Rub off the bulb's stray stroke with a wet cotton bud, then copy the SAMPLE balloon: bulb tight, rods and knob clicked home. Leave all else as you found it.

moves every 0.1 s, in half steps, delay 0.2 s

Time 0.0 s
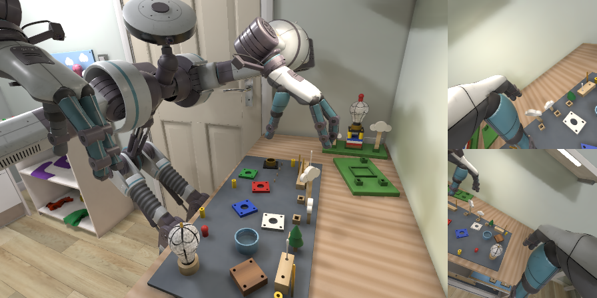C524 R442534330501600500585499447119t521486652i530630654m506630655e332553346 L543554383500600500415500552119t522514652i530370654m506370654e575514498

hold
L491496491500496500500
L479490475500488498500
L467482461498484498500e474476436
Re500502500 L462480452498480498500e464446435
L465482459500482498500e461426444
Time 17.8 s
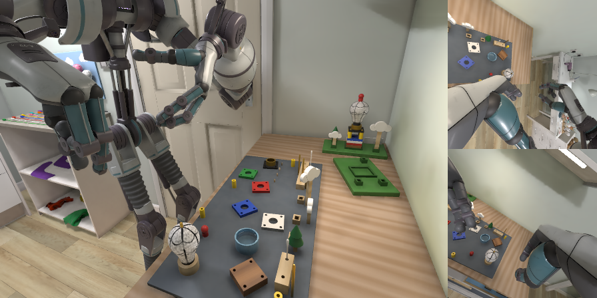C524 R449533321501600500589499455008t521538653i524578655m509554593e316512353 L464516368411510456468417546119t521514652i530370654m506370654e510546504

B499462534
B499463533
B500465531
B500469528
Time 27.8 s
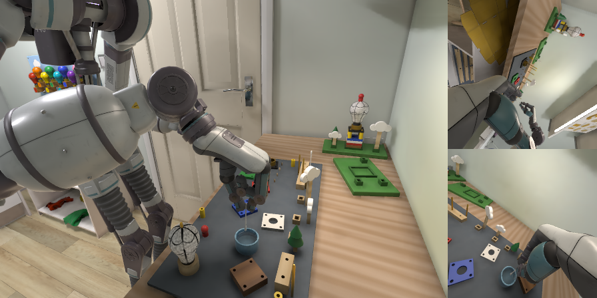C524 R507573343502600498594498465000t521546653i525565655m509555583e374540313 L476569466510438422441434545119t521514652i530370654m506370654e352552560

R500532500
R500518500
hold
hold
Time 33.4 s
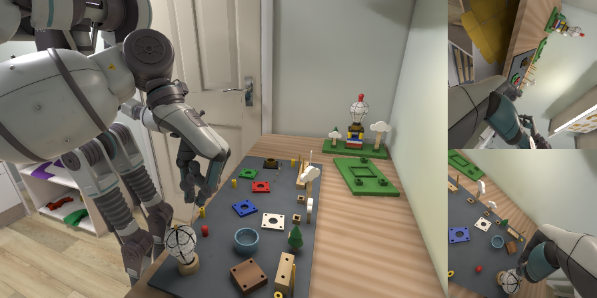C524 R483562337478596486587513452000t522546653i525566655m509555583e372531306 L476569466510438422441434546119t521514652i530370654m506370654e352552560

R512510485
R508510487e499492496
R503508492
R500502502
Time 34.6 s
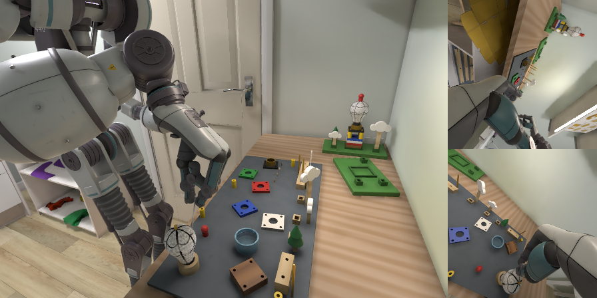C524 R483563337478596486587513452000t522546653i525566655m509555583e372530305 L476568466510438422441434546119t521514652i530370654m506370654e352552560

R512512485
R508512487
R503508492
R497496504
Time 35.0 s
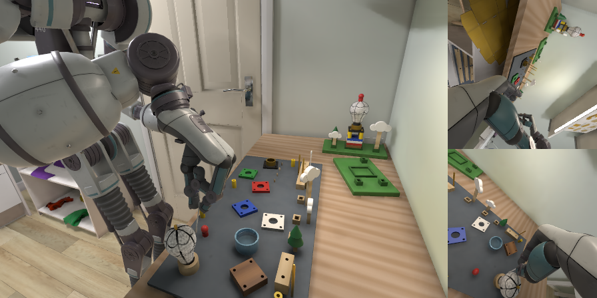C524 R486565334477596486587513452000t522546653i525566655m509555583e373530306 L476569466510438422441434545119t521514652i530370654m506370654e352552560

R494488511
R504488515t500505498
R516494514
R523502511
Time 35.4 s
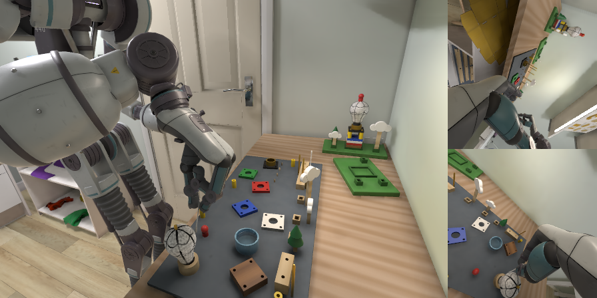C524 R485564335478596486587513452000t522546653i525566655m509555583e373530306 L476568466510438422441434545119t521514652i530370654m506370654e352552560

R523506509
R513504506
hold
hold
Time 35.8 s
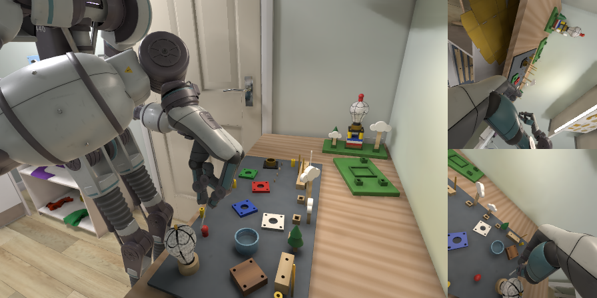C524 R490564337477596486587513452000t522546653i525566655m509555583e377533308 L476569466510438422441433545119t521514652i530370654m506370654e352552560

R500500500
hold
hold
hold
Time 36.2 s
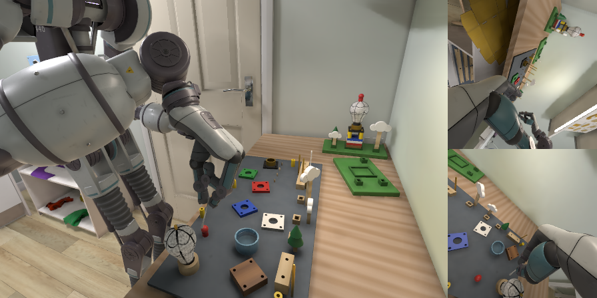C524 R489564337477596486587513452000t522546653i525566655m509555583e378534308 L476568466510438422441434545119t521514652i530370654m506370654e352552560

R523504493501500494500
R551506485504502488500
R576510476506504483500
R593510472507506477500
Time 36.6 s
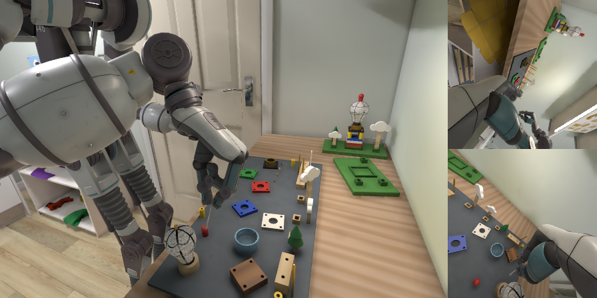C524 R493564337480597486587511452000t522546653i525566655m509555583e378534308 L476568466510438422441434546119t521514652i530370654m506370654e352552560

R601512471507506475500
R601512469507504475500e535524521
R586522473507504479500e528520520
R567530479504504482500e517520521
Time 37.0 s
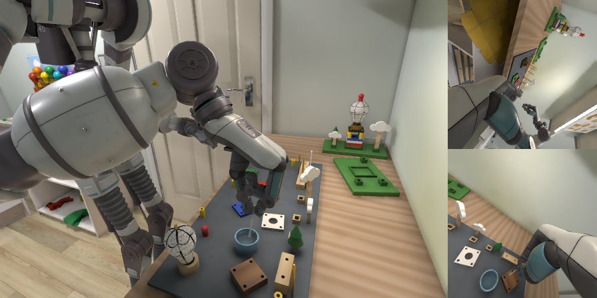C524 R512567331494599492586501449000t522546653i525566655m509555583e385539312 L476569466510438422441434545119t521514652i530370654m506370654e352552560

R538534487502502488500e504518517
R515538496e492514511
R502526500499500496500
hold
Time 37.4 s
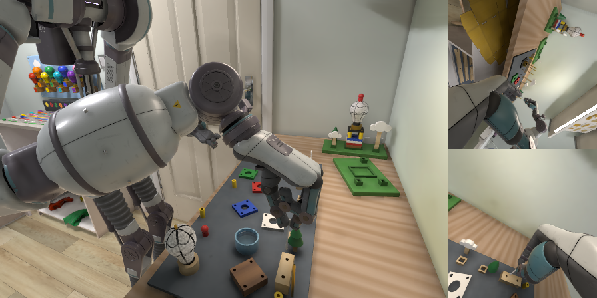C524 R525573327503600495585495447000t522546653i525566655m509555583e390543316 L476569466510438422441433545119t521514652i530370654m506370654e352552560

R498502500
hold
hold
hold
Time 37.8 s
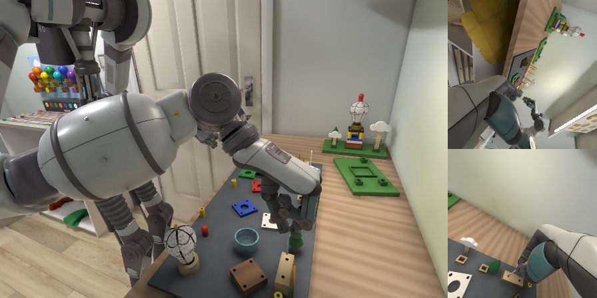C524 R525575327504600495585493447000t522546653i525566655m509555583e389544317 L476569466510438422441434545119t521514652i530370654m506370654e352552560

R498502500
R496506499502500498500
R496510499503500496500
R498510498501500496500
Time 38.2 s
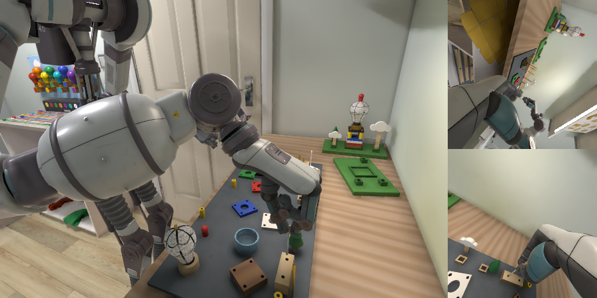C524 R525575327505600495585493447000t522546653i525566655m509555583e389544317 L476569466510438422441434545119t521514652i530370654m506370654e352552560

R498510498
R500508500
R500508500
R500506500
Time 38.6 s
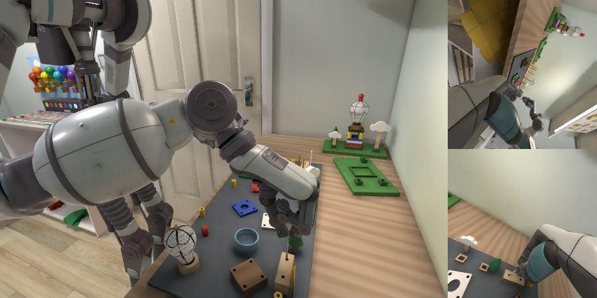C524 R524577327507600495585492447000t522546653i525566655m509555583e387544317 L476569466510438422441434545119t521514652i530370654m506370654e352552560

R500508500
R500510500
R500512500
R500512500
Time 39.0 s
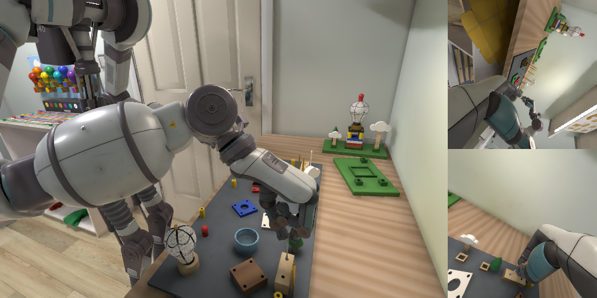C524 R524579327507600495585492447000t522546653i525566655m509555583e386545318 L476568466510438422441434545119t521514652i530370654m506370654e352552560

R500512500
R500512500
R500512500
R500512500
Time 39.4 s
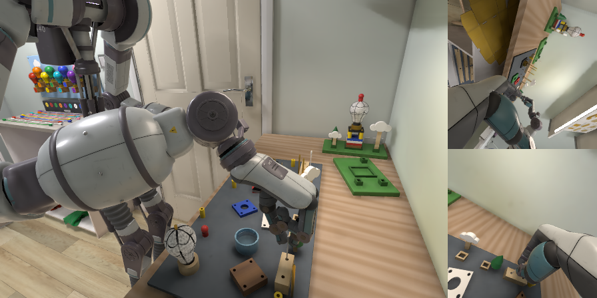C524 R524581327507600495585492447000t522546653i525566655m509555583e386546319 L476569466510438422441434545119t521514652i530370654m506370654e352552560

R500510502
Rt502504499
hold
hold
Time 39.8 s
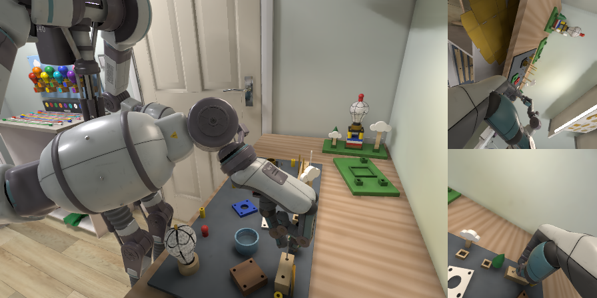C524 R524583327507600495585492447000t522546653i525566655m509555583e385546319 L476569466510438422441434545119t521514652i530370654m506370654e352552560

Rt500502500i500498500
Rt499500500i500501500
hold
Rt499496500i499507500m500500503
